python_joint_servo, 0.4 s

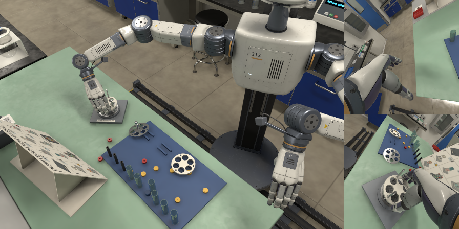R joints 81 93 -98 54 139 -83 -92, 343 -679 68, -6 9 -99, 68 73 3, 92, tips 15 -5 124, 20 102 125, 4 100 125, -12 97 122, -28 97 106. L joints 80 31 -60 100 52 -97 56, 608 112 230, 0 0 -100, -100 0 0, 96, tips 15 12 123, 21 -106 124, 4 -106 125, -13 -107 122, -28 -104 102. Torso joints 629. Base. Camera 1084 14 1008, -61 -28 -74, -37 93 -6
right.servo_j([1.418, 1.629, -1.707, 0.944, 2.432, -1.455, -1.613])
right.gripper.move(0.092)
right.move_thumb(0.015, -0.005, 0.124)
right.move_index(0.020, 0.102, 0.125)
right.move_middle(0.004, 0.100, 0.125)
right.move_ring(-0.012, 0.097, 0.122)
right.move_little(-0.028, 0.097, 0.106)
left.servo_j([1.398, 0.533, -1.048, 1.745, 0.901, -1.701, 0.980])
left.gripper.move(0.096)
left.move_thumb(0.015, 0.012, 0.123)
left.move_index(0.021, -0.106, 0.124)
left.move_middle(0.004, -0.106, 0.125)
left.move_ring(-0.013, -0.107, 0.122)
left.move_little(-0.028, -0.104, 0.102)
torso.move(0.629)
base.move(0.000, 0.000, 0.000)

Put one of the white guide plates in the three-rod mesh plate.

right.servo_j([1.362, 1.603, -1.767, 0.922, 2.517, -1.393, -1.682])
right.gripper.move(0.077)
right.move_thumb(0.015, 0.005, 0.126)
right.move_index(0.020, 0.097, 0.127)
right.move_middle(0.005, 0.097, 0.125)
right.move_ring(-0.012, 0.098, 0.122)
